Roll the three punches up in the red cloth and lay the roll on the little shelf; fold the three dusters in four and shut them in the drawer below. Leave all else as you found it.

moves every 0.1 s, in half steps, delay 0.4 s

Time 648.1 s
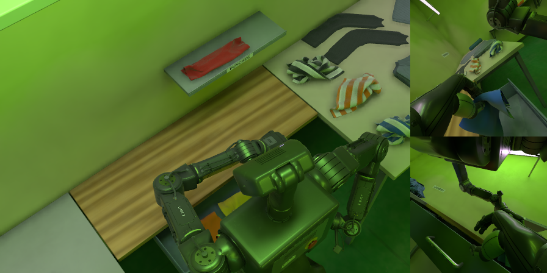C557 R551911435415546527456411514033t515523625i524571626m506571625r490540566l478539560e620858468 L550891486527594521425534443000t517460623i523444625m506445624r490457556l478458551e455844423

L521546512e548542488
L513538510e536524493
L509528505e524504502
L505514503
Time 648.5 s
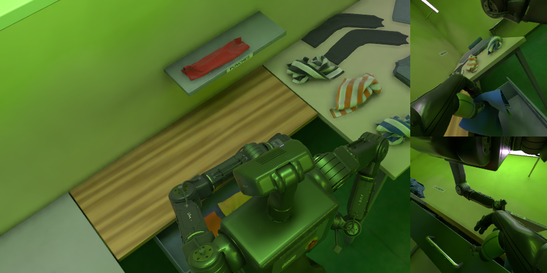C557 R551911435415546527456411514033t515523625i524571626m506571625r490540566l478539560e620858468 L556903490527594521425534443000t517460623i523444625m506445624r490457556l478458551e466857420

hold
hold
hold
hold
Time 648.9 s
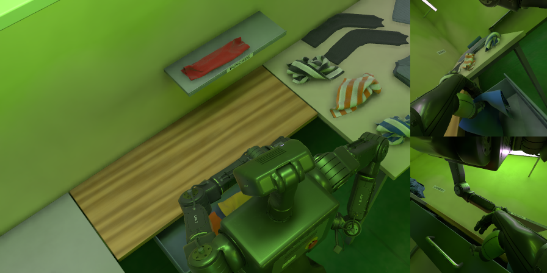C557 R551911435415546527456411514033t515523625i524571626m506571625r490540566l478539560e620858468 L559909492527594521426534443000t517460623i523444625m506445624r490457556l478458551e471860420

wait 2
L499508497
L497518496e504496505
L497526494
L492526493
L486526485e496522486
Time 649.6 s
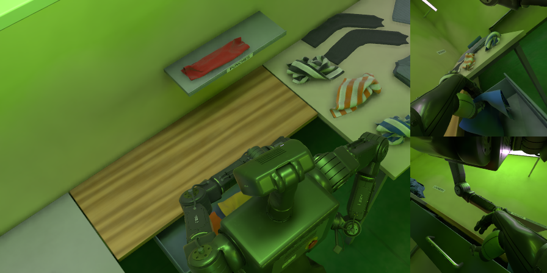C557 R551911435415546527457411514033t515523625i524571626m506571625r490540566l478539560e620858468 L559910492527594521426534443000t517460623i523444625m506445624r490457556l478458551e472860420

L479520481e488530477
L473514478e483534470
L472512477e482534467
L470510476e481532469
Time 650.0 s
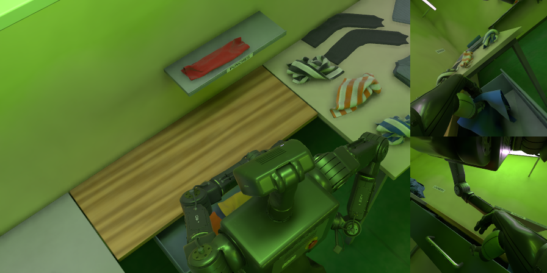C557 R551911435415546527457411514033t515523625i524571626m506571625r490540566l478539560e620858468 L558916490527594521426534443000t517460623i523444625m506445624r490457556l478458551e471862419

L470510476e478522474
L472510477e477514480
L473512478e478510483
L473516478498500499500e478508483
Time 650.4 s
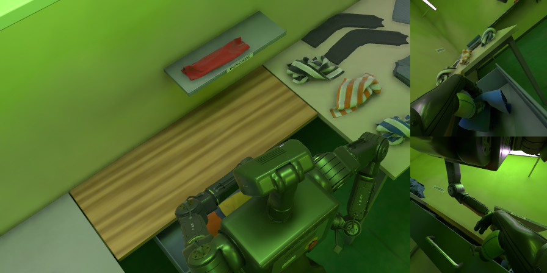C557 R551911435415546527456411514033t515523625i524571626m506571625r490540566l478539560e620858468 L552919486527594521426534443000t517460623i523444625m506445624r490457556l478458551e466869412

L473516478e479506484
L477514480e481506485
L479512484e485506487
L484510488
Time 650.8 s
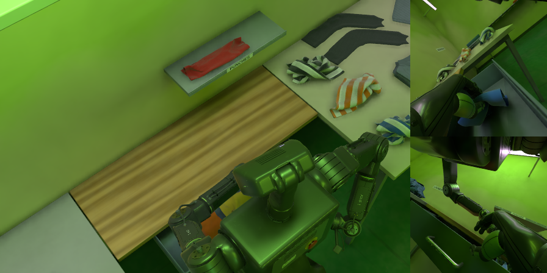C557 R551911435415546527457411514033t515523625i524571626m506571625r490540566l478539560e620858468 L546922481527594521426534442000t517460623i523444625m506445624r490457556l478458551e461872407

L487508490
hold
hold
hold
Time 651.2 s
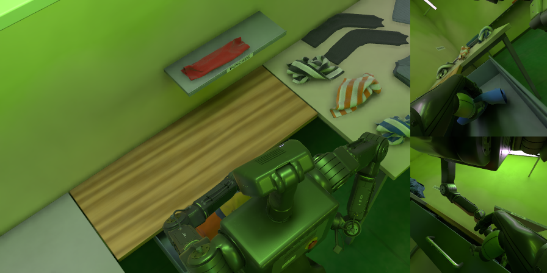C557 R551911435415546527456411514033t515523625i524571626m506571625r490540566l478539560e620858468 L542925478527594521426534442000t517460623i523444625m506445624r490457556l478458551e457873404

hold
hold
hold
hold
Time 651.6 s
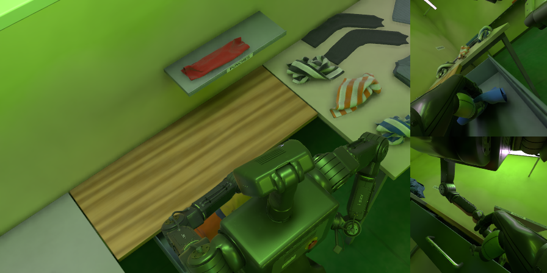C557 R551911435415546527456411514033t515523625i524571626m506571625r490540566l478539560e620858468 L541926477527594521426534442000t517460623i523444625m506445624r490457556l478458551e456873403

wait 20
L494504494
L487510490
L481516485
L479518484
L479520484
L479522484
L483520486
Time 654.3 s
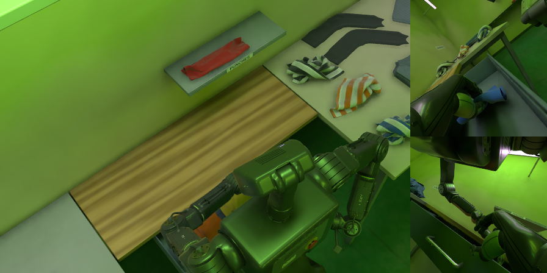C557 R551911435415546527456411514033t515523625i524571626m506571625r490540566l478539560e620858468 L539928476527594521426534442000t517460623i523444625m506445624r490457556l478458551e455874402

L485518487
L488514489
L491510492
L495504497
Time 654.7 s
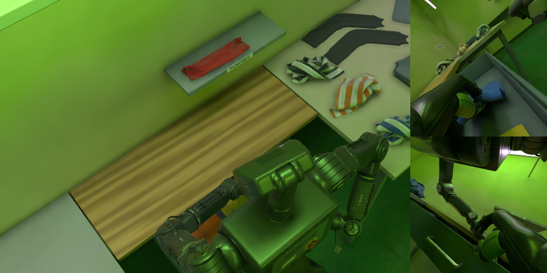C557 R551911435415546527457411514033t515523625i524571626m506571625r490540566l478539560e620858468 L534933472527594521426534442000t517460623i523444625m506445624r490457556l478458551e452874399

hold
hold
hold
L496498495t500487495i499508497m500506497l500500501
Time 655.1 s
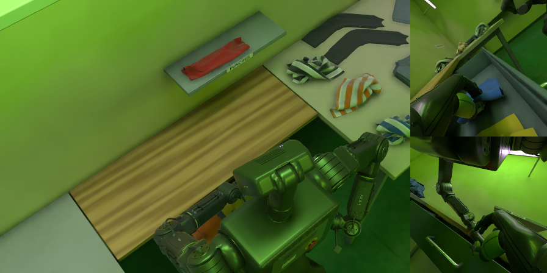C557 R551911435415546527456411514033t515523625i524571626m506571625r490540566l478539560e620858468 L533935471527594521426534442000t517460623i523444625m506445624r490457556l478458551e451874398

L491496492t499499499i500499499m500497500r500500503l501502502
L489496491t499513501i500489500m500487501r500501504l501503505
L491494492t498518501i500485500m500484501r500502505l501502507
L489494491t499517501
L487492490t500508500r500500502
L489490491m500499500r500500502l500500502
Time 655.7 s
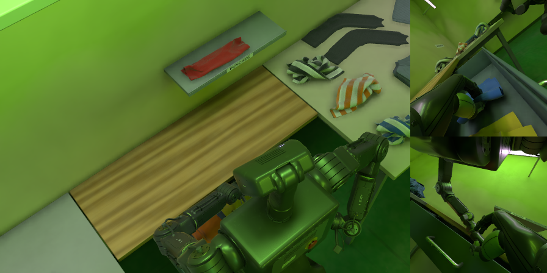C557 R551911435415546527456411514033t515523625i524571626m506571625r490540566l478539560e620858468 L532935470527594521426534442002t516460623i523443625m506443624r490458558l478460552e449874397

L489488491r500500502
L489484491r500500502
L491478492r500500502
L492466493
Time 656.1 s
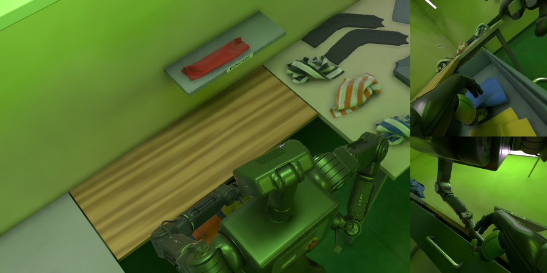C557 R551911435415546527457411514033t515523625i524571626m506571625r490540566l478539560e620858468 L530934468527594521426534442034t515477624i524429625m506428626r490459562l479461559e447874395

L491454492r500501501
L491440492
L488432489
L483426486
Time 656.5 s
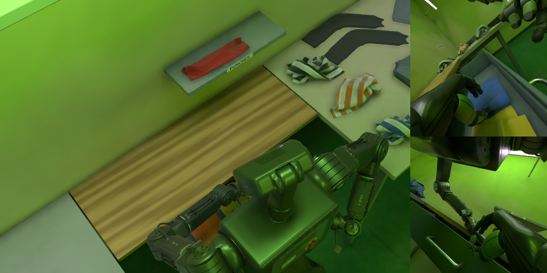C557 R551911435415546527457411514033t515523625i524571626m506571625r490540566l478539560e620858468 L528930467527594521426534442034t515478624i524428625m506429626r490459565l479461560e444874393

L479430484
L486454488
hold
hold
